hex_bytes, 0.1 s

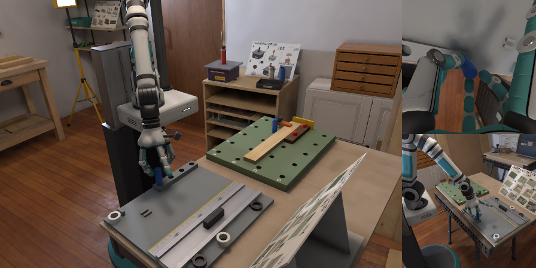R -177 573 859, 6 95 -32, -98 0 -19, 35, tips 0 -26 147, 111 -36 131, 16 21 146, -15 21 146, -108 -35 133. Base. Camera 1523, -2 46 89, 100 5 0

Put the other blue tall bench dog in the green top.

800800800800800800D3680081A8008008008007F37F380080D7E6800800800800800800800
